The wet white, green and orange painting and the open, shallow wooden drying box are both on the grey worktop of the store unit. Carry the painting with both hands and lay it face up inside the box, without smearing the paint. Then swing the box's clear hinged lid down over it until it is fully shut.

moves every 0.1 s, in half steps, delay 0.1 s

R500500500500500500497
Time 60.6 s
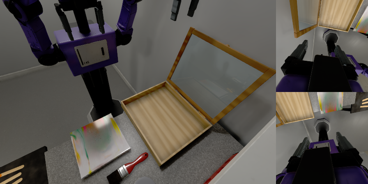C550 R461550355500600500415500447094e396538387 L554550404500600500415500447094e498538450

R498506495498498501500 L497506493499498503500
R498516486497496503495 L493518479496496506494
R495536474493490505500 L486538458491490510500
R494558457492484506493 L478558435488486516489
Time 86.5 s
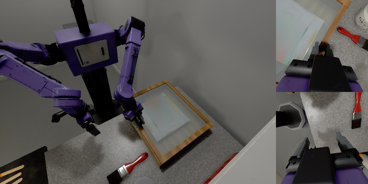C550 R455636313515599504552495415094e373561347 L512655322542585467438500421024e500567412

hold
L498500501500500500526
hold
hold
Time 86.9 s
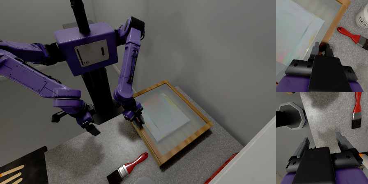C550 R455636313515599504552495415094e373561347 L512655322542585467438501422029e500567412

hold
L499492503
L492480508
L485458515500500500504e491468519
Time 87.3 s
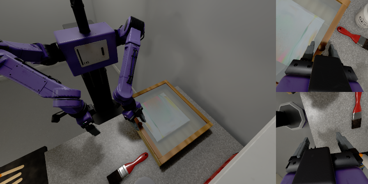C550 R455636313515599504552495415094e373561347 L512655322542585467438501422050e500567412

L478434525e488452532
L478414538500500500517
L482400554
L492396567500500500517
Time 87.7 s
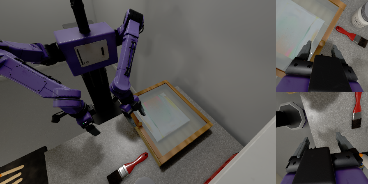C550 R455636313515599504552495415094e373561347 L508644326542584467438500422071e498560416

L498396571
L502410565503500501507
L501430552
L500454535e500472539
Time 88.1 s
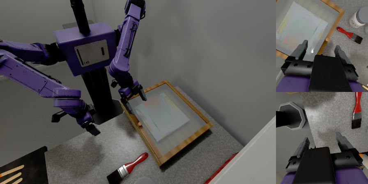C550 R455636313515599504552495415094e373561347 L508627338542585467438500422094e501547431

Le494484522
L501490506
L501498502
hold
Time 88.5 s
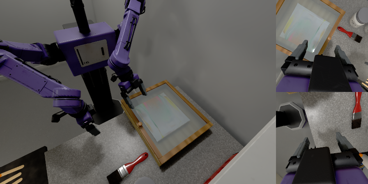C550 R455636313515599504552495415094e373561347 L508624340542585468438501422094e500545434

hold
hold
hold
hold
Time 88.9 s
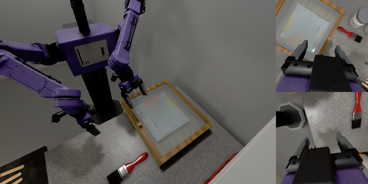C550 R455636313515599504552495415094e373561347 L508624340542585468438501422094e500545434

hold
hold
hold
hold
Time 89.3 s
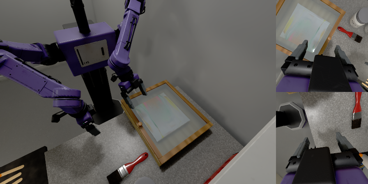C550 R455636313515599504552495415094e373561347 L508624340542585468438501422094e500545434

done
